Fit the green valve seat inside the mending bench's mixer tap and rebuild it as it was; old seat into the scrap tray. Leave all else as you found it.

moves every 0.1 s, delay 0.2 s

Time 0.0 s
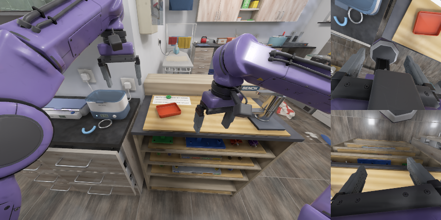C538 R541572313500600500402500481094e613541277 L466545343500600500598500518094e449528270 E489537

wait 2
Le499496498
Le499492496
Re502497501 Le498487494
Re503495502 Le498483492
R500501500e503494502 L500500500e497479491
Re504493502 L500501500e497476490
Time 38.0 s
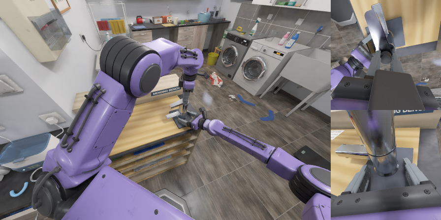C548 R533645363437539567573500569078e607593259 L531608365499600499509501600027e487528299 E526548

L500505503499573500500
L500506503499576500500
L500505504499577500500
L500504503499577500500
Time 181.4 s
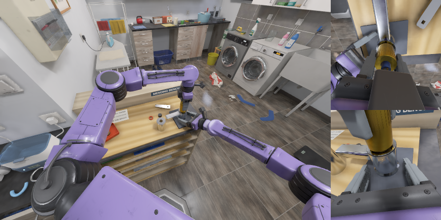C548 R533645363437539567573500569078e607593260 L531624365500600500491500600044e455562331 E526548

L500502503500436501500
L500501503500428501500
L500500503500424500500e504482495
L501500503500423500500
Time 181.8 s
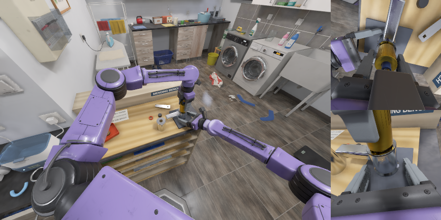C548 R533645363437539567573500569078e607593260 L531624365500600500441500581053e456558330 E526548

L501501504500423500500
L501502503500423500500
L500502504500423501500e509482492
L500502503500422501500e509482491
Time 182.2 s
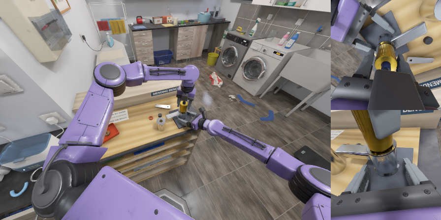C548 R533645363437539567573500569078e607593260 L531624365500600500400500501053e458552328 E526548

L500502503500422501500
L500502503500422500500
L501502503500423500500
L501501504500423500500e513483488
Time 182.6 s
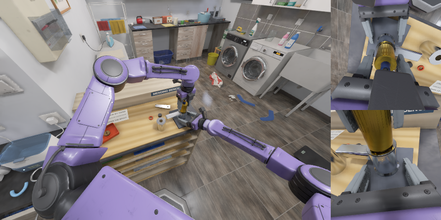C548 R533645363437539567573500569078e607593260 L531624365500600500425500434053e462546325 E526548

L501501504500423501500e515484487
L501501504500423501500e515485487
L500502503500423501500e517485486
L500502503500423500500
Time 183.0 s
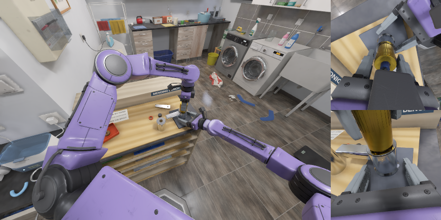C548 R533645363437539567573500569078e607593260 L531624365500600500499500400053e466541321 E526548

L501502503500422500500
L501502503500422500500
L501502504500422500500
R501517500 L501502504500423500500
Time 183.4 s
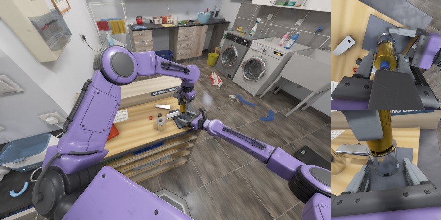C548 R533645363437539567573500569078e607593260 L531624365500600500573500432053e472536317 E526548

L500501503500423500500e519493485
L500501503500423500500
L500501503500423500500
L501502503500423500500
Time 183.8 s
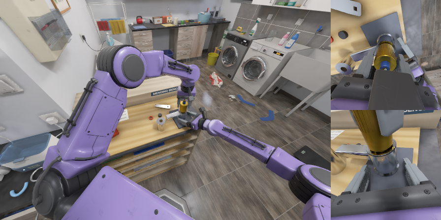C548 R533645363437539567573500569078e607593260 L531623365500600500600500509053e478533311 E526548

L501502503500423500500
L501502503500423500500
L501502503500424500500
L501502503500429500500
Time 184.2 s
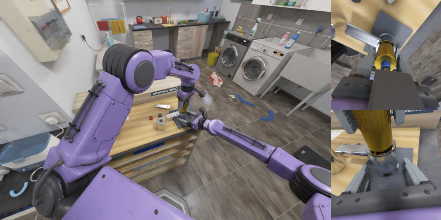C548 R533645363437539567573500569078e607593260 L531623365500600500561500580053e485532306 E526548

L501502504500448500500
hold
hold
hold
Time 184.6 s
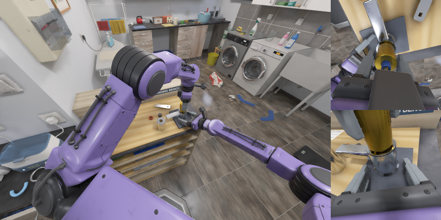C548 R533645363437539567573500569078e607593260 L531623365500600500502500600053e490533302 E526548

hold
hold
L500502502499513500485
L500503502499525500500
L500503503499536500500
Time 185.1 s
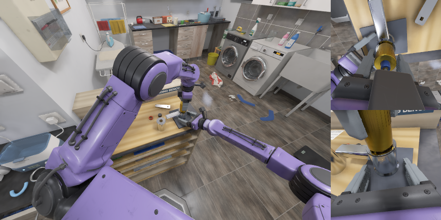C548 R533645363437539567573500569078e607593260 L531623365500600500499500600053e490533302 E526548

L500503503499541501500
L500503503499542501500e487499511
L500503503499543501500
L500503503499542501500
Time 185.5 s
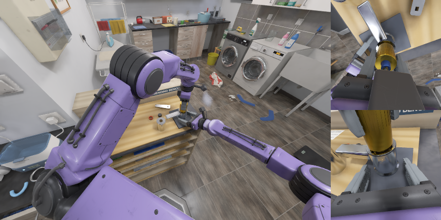C548 R533645363437539567573500569078e607593260 L531623365500600500540500592044e487532305 E526548

L500503503499542501500
L500503503499542501500
L500503503499543501500
L500503504499543501500
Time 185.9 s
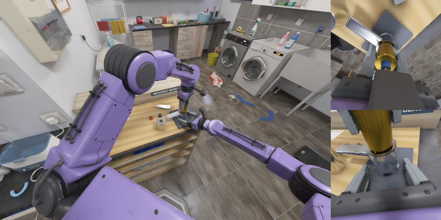C548 R533645363437539567573500569078e607594260 L531624365500600500576500564044e483532308 E526548

L500503504499543501500
L500503504499542501500
L500503504499542501500
L501503504499542501500
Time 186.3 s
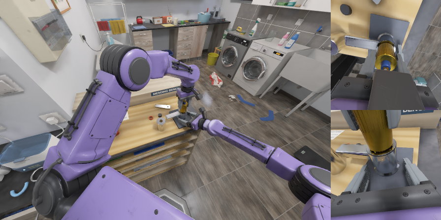C548 R533645363437539567573500569078e607594260 L531624365500600500597500523044e480533311 E526548

L501503504499542501500
L501503504499542501500
L501503504500542501500
L501503504500542501500e487507510
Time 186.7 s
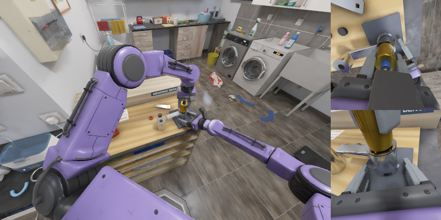C548 R533645363437539567573500569078e607594260 L531624365501600500599499484044e476534313 E526548

L501503504500542501500e487508511
L501503504500542501500e488508510
L501503504500543501500
L501503504500543501500
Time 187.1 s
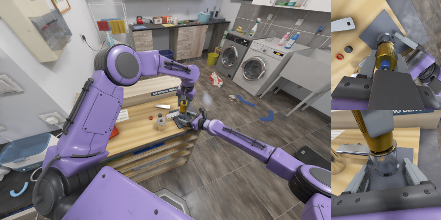C548 R533645363437539567573500569078e607593260 L531624365501600500581499442044e472536317 E526548

L501503503500543501500
L501503503500542501500
L501503503500542501500
L501503503500542501500
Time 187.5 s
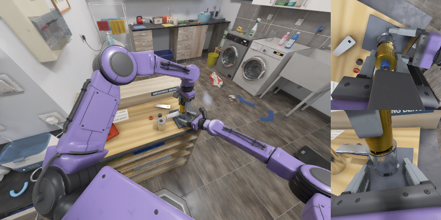C548 R533645363437539567573500569078e607593260 L531624365500600500542500409044e469538319 E526548

L502504503500542501500
L502504503500542501500
L502504503500542500500e491511509
L502504503500543500500e491512509
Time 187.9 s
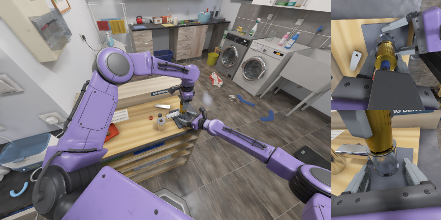C548 R533645363437539567573500569078e608593260 L531624365500600500498500400044e466540321 E526548

L502504503500543500500e491512509
L502504503500543500500e492511508
L502504502500542500500e493510507
L502504502500542500500e493511507
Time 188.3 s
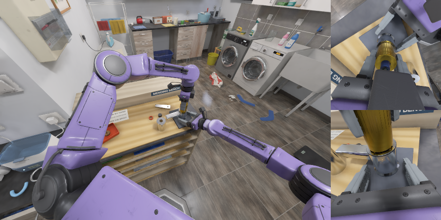C548 R533645363437539567573500569078e608593260 L531624365500600500458500409044e463544324 E526548

L502504502500541500500
L501502503500495500500
hold
hold
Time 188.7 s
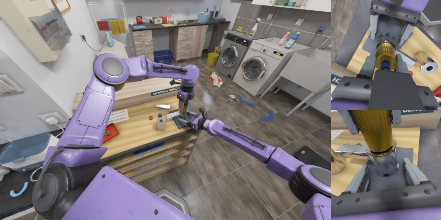C548 R533645363437539567573500569078e607593259 L531624365500600500424500435044e461546326 E526548

hold
hold
L501502503500509500500
L501502503500519500500
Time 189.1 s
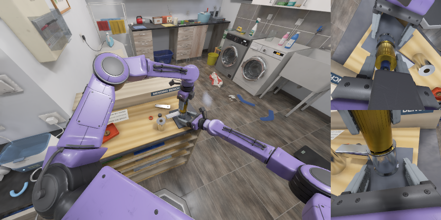C548 R533645363437539567573500569078e607593260 L531624365500600500437500422044e462545325 E526548

L501502503500527500500
L501502503500527500500
L501502503500523500500
L501502503500518500500
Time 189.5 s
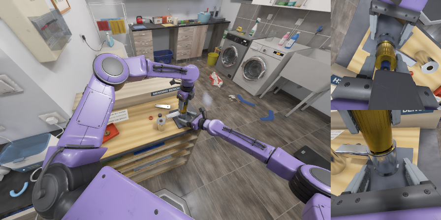C548 R533645363437539567573500569078e607593259 L531624365500600500423500437045e461546325 E526548

hold
L501502503499509500500
hold
hold
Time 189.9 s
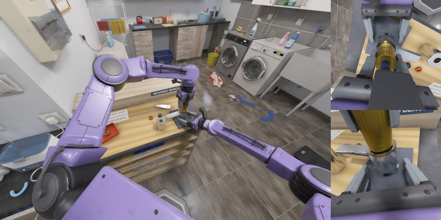C548 R533645363437539567573500569078e607593260 L531624365500600500415500447044e461547326 E526548

hold
hold
L501502503499503500515
hold
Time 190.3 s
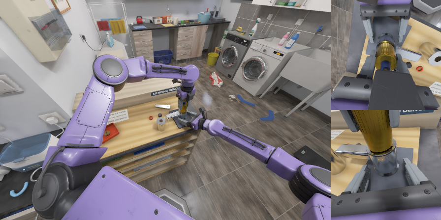C548 R533645363437539567573500569078e607593260 L531624365500600500415500448044e461547326 E526548

hold
hold
L500501503
L500496503
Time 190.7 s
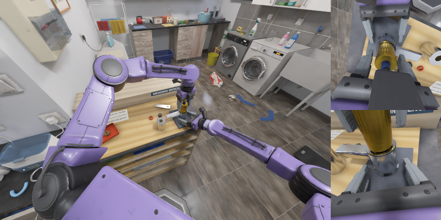C548 R533645363437539567573500569078e607593260 L531624365500600499414500449059e461547326 E526548

L500488503
L501473503e497491496
L501460503500501500500e496486494
L498454503500506500500e494485494
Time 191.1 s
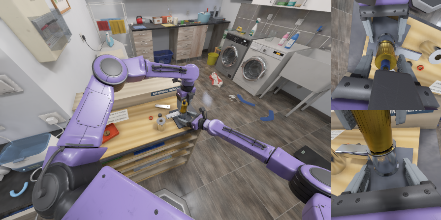C548 R533645363437539567573500569078e607593260 L531621365500600499413500450059e460546325 E526548

L494455503500513501500e491486494
L485464502500519501500
L477472502499523501500
L466484502499524500500
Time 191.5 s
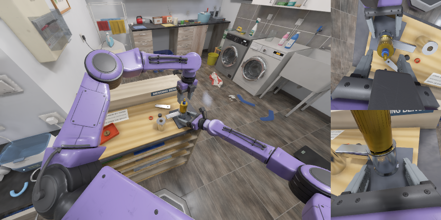C548 R533645363437539567573500569078e607594260 L529606365500600500409500459059e457541324 E526548

L460493501499525500500
L455502501499525500500
L454509501499525500500
L455515501499525500500
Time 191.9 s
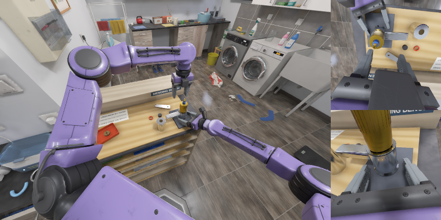C548 R533645363437539567573500569078e607594260 L519601365500600500402500481059e445540323 E526548

L457520501500525500500
L458523501500525501500e458521499
L460526501500525501500
L461529501499525501500
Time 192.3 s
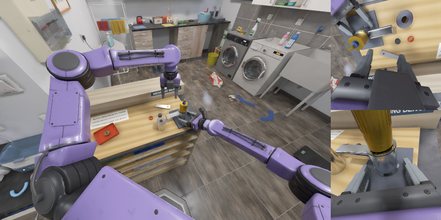C548 R533645363437539567573500569078e607594260 L505605364501600500400501508059e431545323 E526548

L463532501499525500500
L466535501499525500500
L468537501499525500500
L471540501499526501500
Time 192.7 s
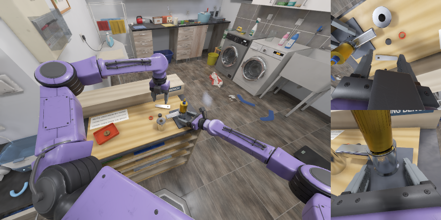C548 R533645363437539567573500569078e607593260 L493613363500600500406500535059e420552322 E526548

L474542501500526500500
L478544501500525500500
L481545502500525500500
L486547502499525500500
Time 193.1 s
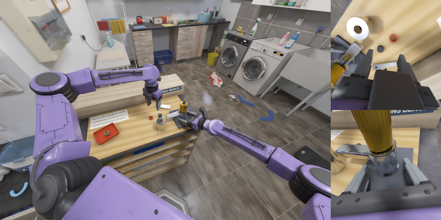C548 R533645363437539567573500569078e607593260 L484625363500600500420500559059e412560320 E526548

L490547502499524500500
L494541502500519500500
L497532502500513500500
L499520502500508500500
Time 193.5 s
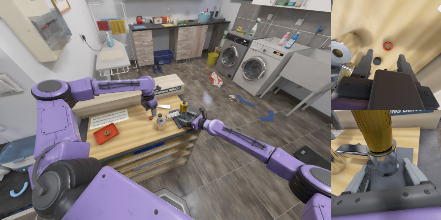C548 R533645363437539567573500569078e607593260 L479639363500600500438500578059e410565320 E526548

Le500506501
hold
L501503503
hold
